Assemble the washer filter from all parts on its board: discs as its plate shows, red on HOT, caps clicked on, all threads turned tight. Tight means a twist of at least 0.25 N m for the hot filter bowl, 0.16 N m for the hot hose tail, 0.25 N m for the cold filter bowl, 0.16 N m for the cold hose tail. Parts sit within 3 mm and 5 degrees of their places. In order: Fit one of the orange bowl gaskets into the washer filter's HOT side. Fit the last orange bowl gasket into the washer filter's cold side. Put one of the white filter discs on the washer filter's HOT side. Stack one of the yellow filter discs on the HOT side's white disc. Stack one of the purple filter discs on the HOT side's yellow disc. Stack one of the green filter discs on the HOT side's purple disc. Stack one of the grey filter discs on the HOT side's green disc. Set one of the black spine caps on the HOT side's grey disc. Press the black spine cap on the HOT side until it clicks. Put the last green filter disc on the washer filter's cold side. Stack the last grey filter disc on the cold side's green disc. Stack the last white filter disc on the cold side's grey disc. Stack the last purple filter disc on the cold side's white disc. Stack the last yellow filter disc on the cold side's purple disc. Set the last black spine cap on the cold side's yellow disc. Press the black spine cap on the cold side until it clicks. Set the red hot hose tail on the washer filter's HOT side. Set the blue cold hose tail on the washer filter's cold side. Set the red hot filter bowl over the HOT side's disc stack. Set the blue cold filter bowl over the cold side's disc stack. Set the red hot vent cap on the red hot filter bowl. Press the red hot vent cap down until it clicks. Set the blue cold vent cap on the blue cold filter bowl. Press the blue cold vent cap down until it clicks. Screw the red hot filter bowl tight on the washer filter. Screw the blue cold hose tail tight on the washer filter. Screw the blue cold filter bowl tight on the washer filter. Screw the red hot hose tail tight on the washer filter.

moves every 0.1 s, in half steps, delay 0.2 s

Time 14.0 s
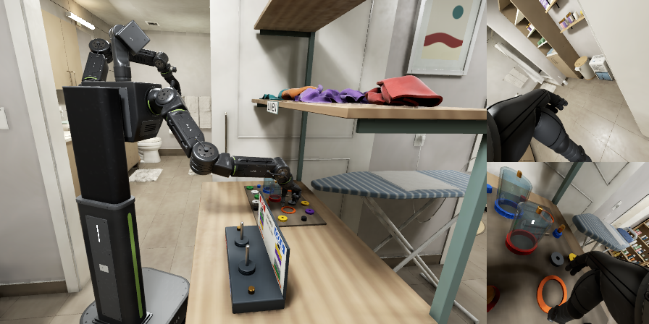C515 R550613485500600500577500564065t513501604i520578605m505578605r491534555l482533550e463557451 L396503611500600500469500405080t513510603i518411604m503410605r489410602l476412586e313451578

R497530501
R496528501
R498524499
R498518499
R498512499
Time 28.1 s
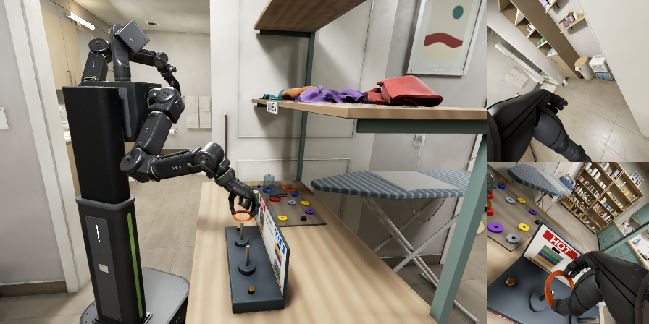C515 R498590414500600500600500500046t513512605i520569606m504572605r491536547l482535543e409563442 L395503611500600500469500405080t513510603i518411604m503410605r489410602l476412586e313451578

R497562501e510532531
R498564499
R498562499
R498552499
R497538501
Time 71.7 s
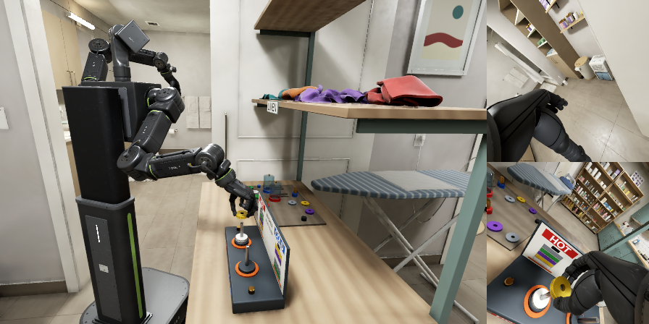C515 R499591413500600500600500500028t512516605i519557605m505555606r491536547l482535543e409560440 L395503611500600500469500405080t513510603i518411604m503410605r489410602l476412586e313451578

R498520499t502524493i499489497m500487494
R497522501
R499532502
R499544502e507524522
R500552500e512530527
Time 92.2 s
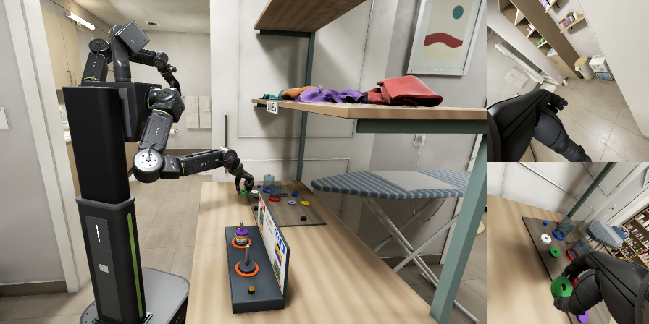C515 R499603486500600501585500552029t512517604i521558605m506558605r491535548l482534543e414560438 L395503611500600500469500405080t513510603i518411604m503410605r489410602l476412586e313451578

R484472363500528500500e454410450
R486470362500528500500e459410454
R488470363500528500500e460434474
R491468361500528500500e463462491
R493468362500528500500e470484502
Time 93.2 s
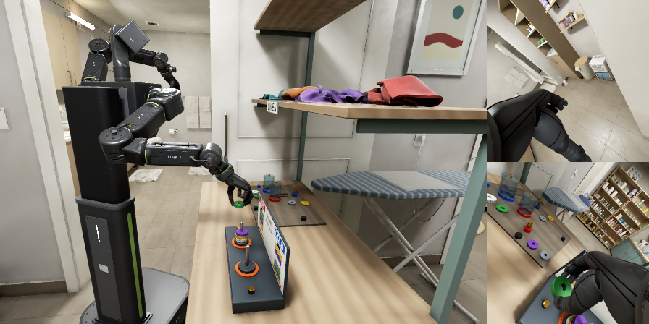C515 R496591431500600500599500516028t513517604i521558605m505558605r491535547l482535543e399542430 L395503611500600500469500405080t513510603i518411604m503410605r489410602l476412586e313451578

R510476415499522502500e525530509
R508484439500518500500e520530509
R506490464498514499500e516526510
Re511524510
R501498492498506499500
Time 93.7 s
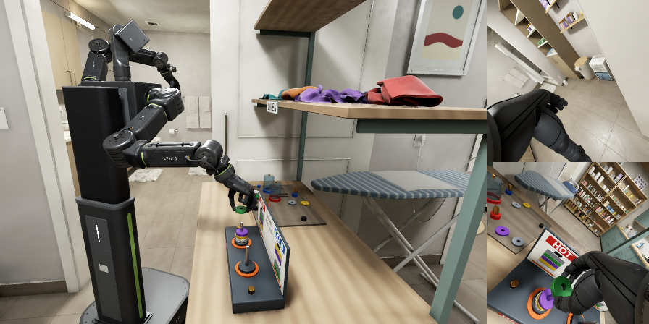C515 R498586414500600501600500502028t513517604i521558605m505558605r491535547l482535543e403546431 L395503611500600500469500405080t513510603i518411604m503410605r489410602l476412586e313451578

hold
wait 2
R499498502
hold
R500508500e504514506
R500528500e511534518
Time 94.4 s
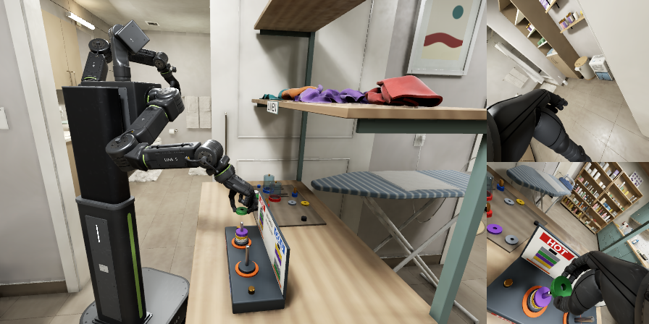C515 R498586413500600500600500500028t513517604i521558605m505558605r491535547l482535543e404548432 L395503611500600500469500405080t513510603i518411604m503410605r489410602l476412586e313451578

R501542498e514546526
R500544500e514544528
R500536500e513538524
R499526502e510530520
R500522500e511528518
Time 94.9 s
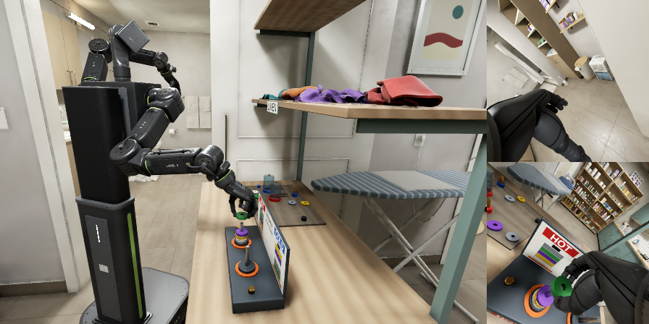C515 R498592413500600500600500500028t513517604i521558605m505558605r491535547l482535543e406555437 L395502611500600500469500405080t513510603i518411604m503410605r489410602l476412586e313451578

R497520501e511526518
R498526499i497487496r500501500e511530523
R498536499e515536529
R500538500e517538531
R500534500e517534529
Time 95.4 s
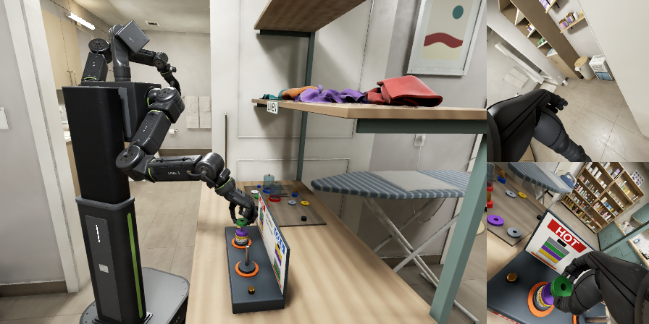C515 R498597413500600500600500500028t513517604i520558605m505558605r492536547l482535543e408561441 L395502611500600500469500405080t513510603i518411604m503410605r489410602l476412586e313451578

R499522502e512524521
Re508514513
hold
R498500499
hold
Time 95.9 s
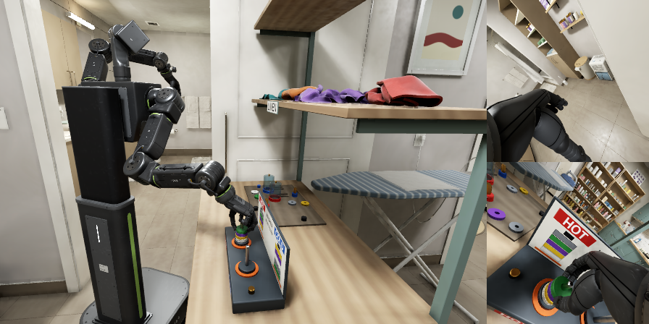C515 R498602413500600500600500500029t513517604i519558605m504558605r492536547l482535543e410566445 L395503611500600500469500405080t513510603i518411604m503410605r489410602l476412586e313451578

hold
Rt500511498i500494499m501495499
R498500499500498500500t500499500i500499500m500499500
Ri500501500m500501500
R497498501t500499500i499502500m499502500
R497488503t500499500i499503500m500503500e502502501
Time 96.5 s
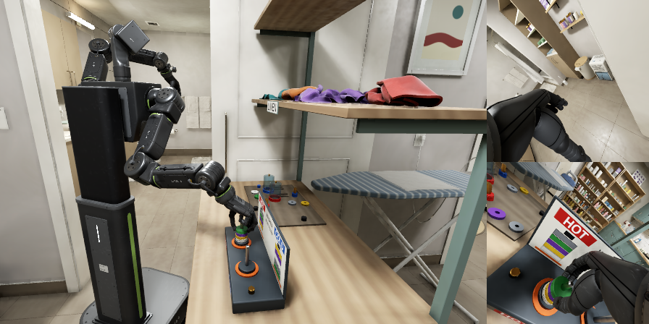C515 R498602413500600500600500500032t513514605i519559605m505558605r492536547l482535543e410566445 L395503611500600500469500405080t513510603i518411604m503410605r489410602l476412586e313451578

R495476509500496500500t500498500i500503500m500503500e502506505
R488462523500490500500t500493500i500508500m500509500r500499503l500500502e501516515
R479452543500484500500t500489500i501513500m500514500l500499503e502526530
R473450573500476500500t500488500i501515500m501516500r500498506l501498505e498534544
R472454600500470500500r500500504l500499503e481524536
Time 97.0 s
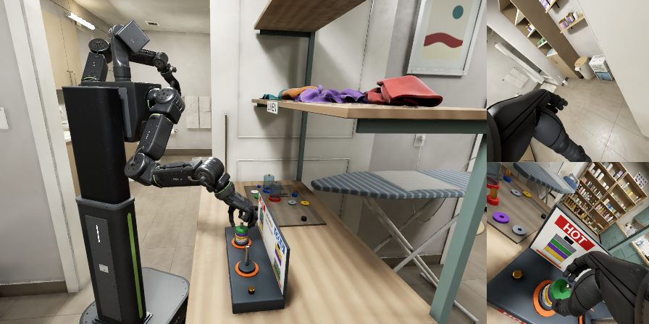C515 R497598416500600500600500505047t513508605i519568606m504568605r492535549l482535544e410568447 L395503611500600500469500405080t513510603i518411604m503410605r489410602l476412586e313451578

R483468623502466501500r500500503l500500503e474514525
R497482637502464501500r500500502l500500502e478506516
R517496641502464501500e491500501
R534508641502466501500e504488482
R552516637502468501500r500500501l500500501e522474461
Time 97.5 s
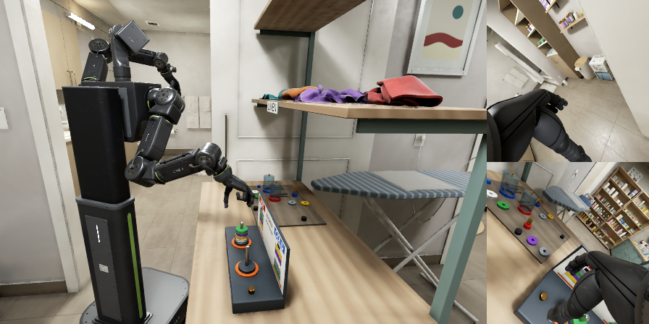C515 R495592439500600499597500526066t513500605i520578606m505579605r492535554l482533549e407571453 L395503611500600500469500405080t513510603i518411604m503410605r489410602l476412586e313451578

R567524631502472501500e544464447
R578528622502474501500e567460441
R585532616503476499500r500499501e590470455
R592534608503478499500e606490482
R597534604503480499500
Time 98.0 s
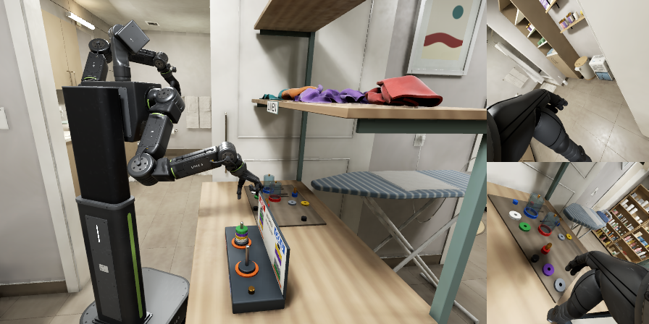C515 R508596464499600499590501544066t513500605i520578606m505579605r492534555l482533550e416565444 L395503611500600500469500405080t513510603i518411604m503410605r489410602l476412586e313451578

R603534599501482498500
R609534595501484498500
R613534590501486498500
R615532584501488498500
R616530580501488498500
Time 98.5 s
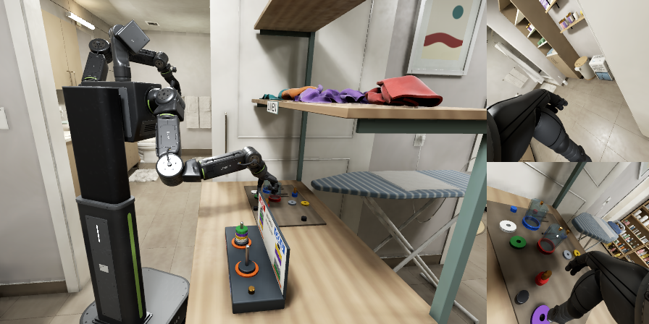C515 R528604484499600500584501555066t513500605i520578606m505579605r492534555l482533550e440567448 L396503611500600500469500405080t513510603i518411604m503410605r489410602l476412586e313451578

R616530576499488497500
R606528566499490497500
R592524553499492497500
R569520539499492497500
R548514525
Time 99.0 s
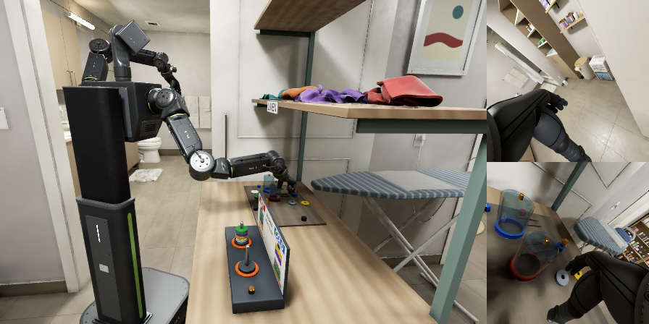C515 R550610498499600500579501561066t513500605i520578606m505579605r492534555l482533550e462565461 L396503612500600500469500405080t513510603i518411604m503410605r489410602l476412586e313451578

R529512514501494498500
R514508507
hold
hold
hold
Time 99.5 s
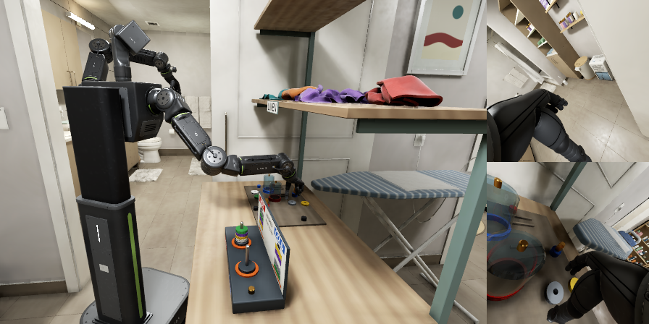C515 R557613502500600500577500564066t513500605i520578606m505579605r492534555l482533550e469563467 L396503611500600500469500405080t513510603i518411604m503410605r489410602l476412586e313451578

hold
R498512499t499505500i500496500m500495500
R498526499
R499534497i500496500m500495500
R499534497t500504500i500496500m500495500
R499526497t500504500i500496500m500495500
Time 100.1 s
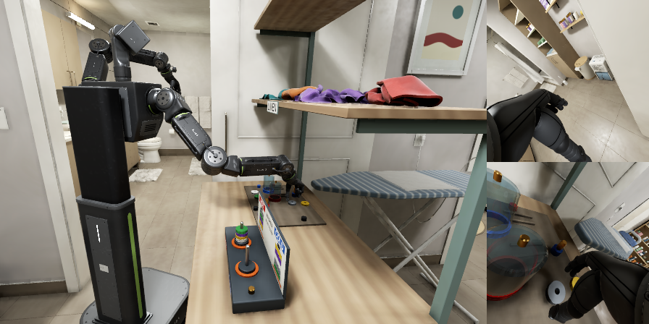C515 R557616502500600500577500564057t512504605i520575606m505574605r492534555l482533550e469564468 L396503611500600500469500405080t513510603i518411604m503410605r489410602l476412586e313451578

R498520499t500504500i500496500m500495500
Rt500504500i500496500m500495500
R498504499498498499500t500504500i500495500m500495500
Rt500504500i500495500m500495500
R497498497500500500500t500504500i500495500m500495500
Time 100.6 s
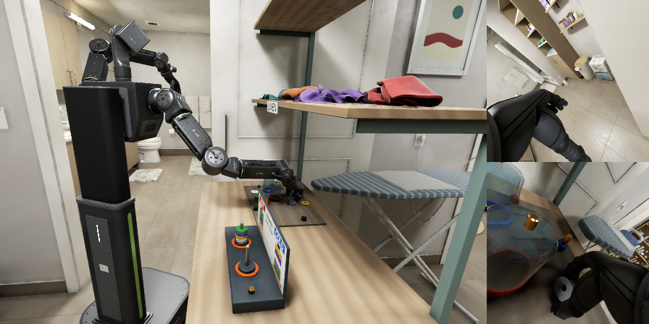C515 R557621502500600500577500564045t512510605i520568606m505567605r492534555l482533550e470564470 L396503611500600500469500405080t513510603i518411604m503410605r489410602l476412586e313451578

R496498499t500504500i500495500m500495500
Rt500504500i500494500m500495500
R498498499t500504500i500494500m500495500
Rt500505500i500494500m500495500
Rt500499500i500494500m500501500
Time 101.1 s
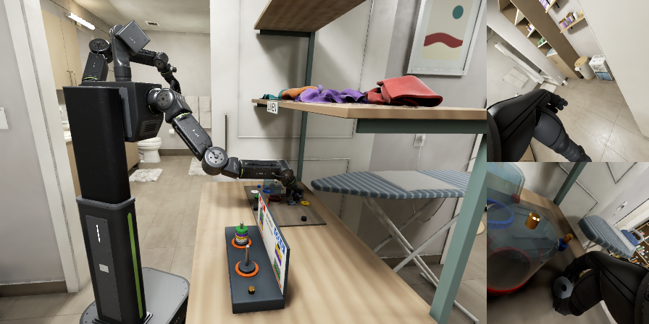C515 R557621502500600500577500564033t512514605i520560606m505560605r492534555l482533550e470564470 L396503611500600500469500405080t513510603i518411604m503410605r489410602l476412586e313451578

Rt500505499i500497499m500498499
R496494499t501515497i499494498m500494498r500500498l501500499
R495484496t502524494i499491497m500490496l501500498
R486472491500502500500t503524494i499489497m500489496r500500497
R473458480t503524494i499488497m499488496l501500498
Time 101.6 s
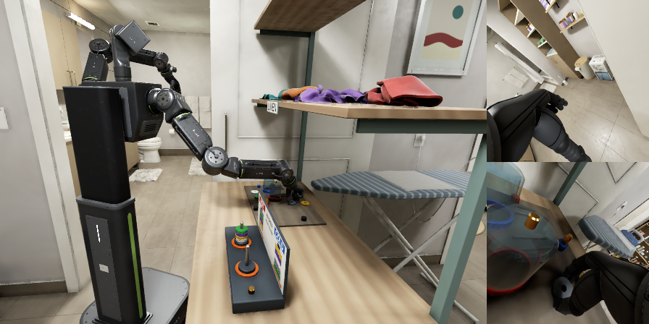C515 R557620502500600500577500564030t512516604i520558605m505559605r492534554l482533549e469564469 L396503611500600500469500405080t513510603i518411604m503410605r489410602l476412586e313451578

R450450466500506500500i498488497r500500498l500500498
R428442450500508500500r500500498
R410442435500510500500r500500498l500500498
R396442426500512500500
R388446419500514500500r500500498l500501498
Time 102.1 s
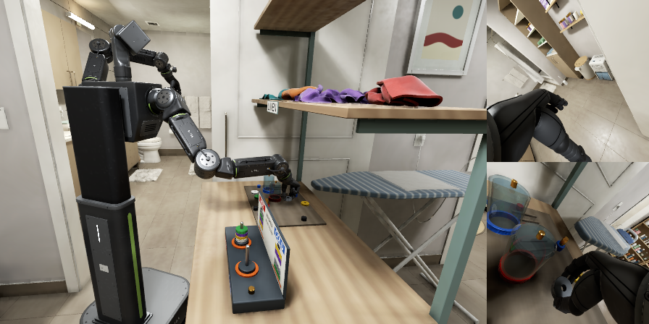C515 R548611495500600500579500561029t513516604i520558605m505558605r492533551l482533546e459565458 L396503611500600500469500405080t513510603i518411604m503410605r489410602l476412586e313451578

R387448416500516500500
R387452412499518502500
R387454410499520502500r500501498l500501499e380494454
R388454406499522502500
R391456405502522501500
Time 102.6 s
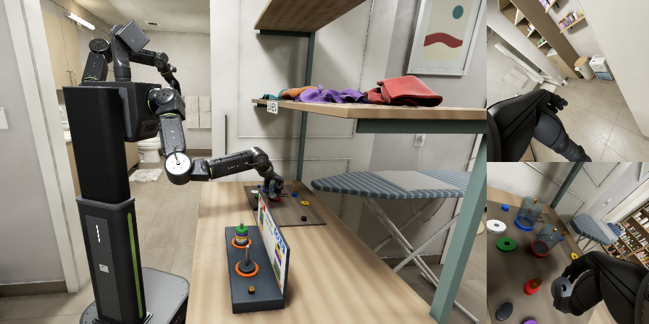C515 R526601479501600500585500552029t513516604i520558605m505558605r492534549l482534544e436566445 L396503611500600500469500405080t513510603i518411604m503410605r489410602l476412586e313451578

R395456400502524501500
R401458396502526501500t502524494r499501499l500500499
R407460390499528502500e392458475
R415462384499528502500e402452479
R427464375499530502500
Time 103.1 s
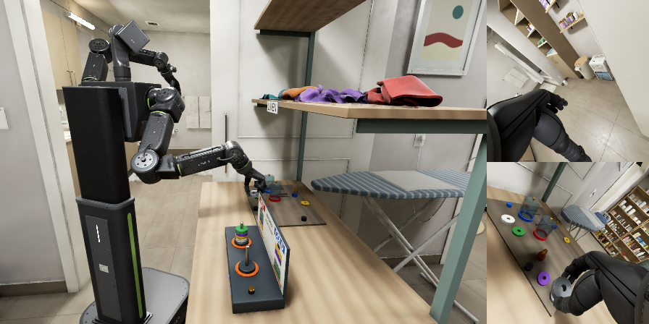C515 R506592459501600500593499537029t513516605i520558605m504558605r491535547l482535543e413561440 L395503611500600500469500405080t513510603i518411604m503410605r489410602l476412586e313451578

R440468369500532500500e438470495
R459472363500532500500e466502512
R474480360500532500500e502530524
R493486366499530502500e533544526
R506496384499526502500e550540520
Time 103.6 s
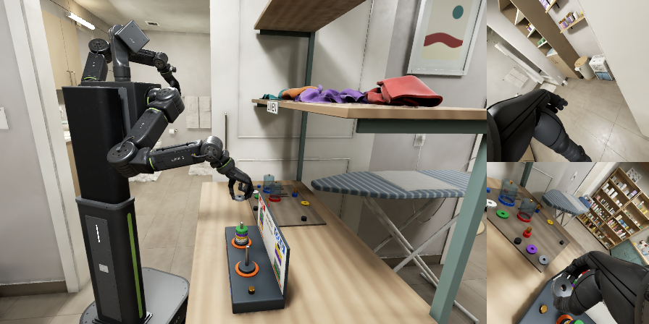C515 R495586433501600500599499516029t513516605i520558605m504558605r491535547l482535543e401557439 L395503611500600500469500405080t513510603i518411604m503410605r489410602l476412586e313451578

R515500408499520502500
R517504432498516499500
R513502456498512499500e517490487
R509502475498508499500e503484484
R504500489t501520495i499490497m501491497r500501500e496484486
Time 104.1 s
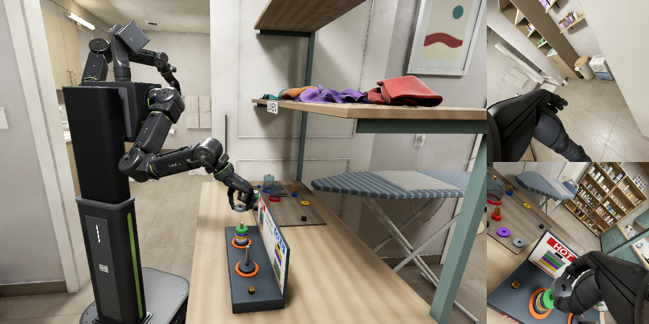C515 R497586415500600500600500502029t513516605i520558605m504558605r491535547l482535543e409561441 L396503611500600500469500405080t513510603i518411604m503410605r489410602l476412586e313451578

Rt500517496i499491498m501493498
hold
hold
hold
hold
